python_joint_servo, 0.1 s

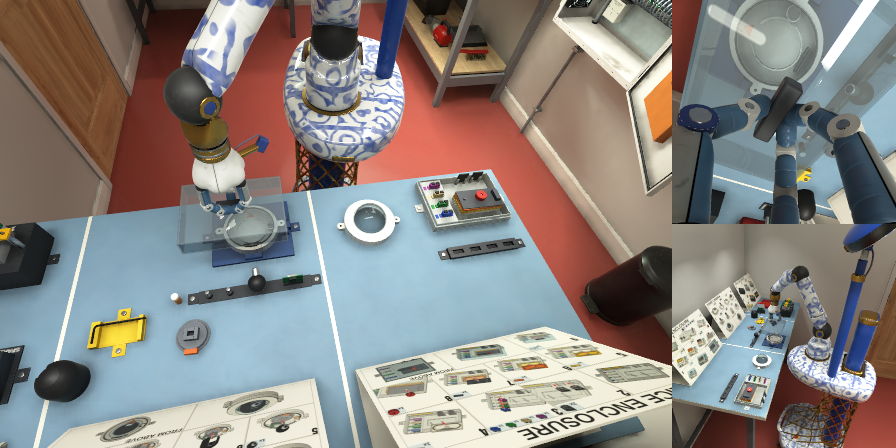R joints 2 27 -30 107 17 50 -52, 455 -193 996, 1 0 -100, 98 19 0, 8, tips 0 -20 146, 4 5 145, -6 6 144. Torso joints 583. Base. Camera 846 -11 1542, -55 4 -84, -1 100 6
arm.servo_j([0.036, 0.475, -0.524, 1.871, 0.305, 0.869, -0.903])
arm.gripper.move(0.008)
arm.move_thumb(0.000, -0.020, 0.146)
arm.move_index(0.004, 0.005, 0.145)
arm.move_middle(-0.006, 0.006, 0.144)
torso.move(0.583)
base.move(0.000, 0.000, 0.000)

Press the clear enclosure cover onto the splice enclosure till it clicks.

arm.servo_j([-0.126, 0.378, -0.529, 2.015, 0.261, 0.817, -0.747])
arm.gripper.move(0.021)
arm.move_thumb(0.000, 0.007, 0.131)
arm.move_index(-0.019, -0.018, 0.120)
arm.move_middle(0.019, -0.011, 0.122)
